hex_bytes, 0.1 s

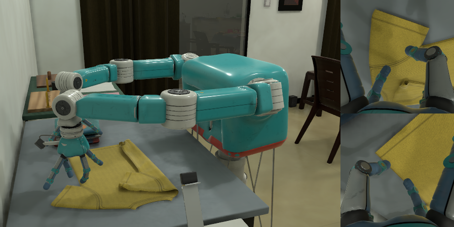R -338 474 1149, 1 100 0, 53 -1 -85, 35, tips 0 -24 123, 96 0 109, 0 24 123, -95 0 110. L -266 474 888, 1 100 0, -80 1 61, 38, tips 0 26 123, 96 0 109, 0 -26 123, -90 0 114. Base. Camera 539, 0 31 95, 100 0 0

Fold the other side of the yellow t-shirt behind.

7E57F18267FD806823B9080080080080080080080080080080080080081380D827809805759B29800800800800800800800800800800800800800800800
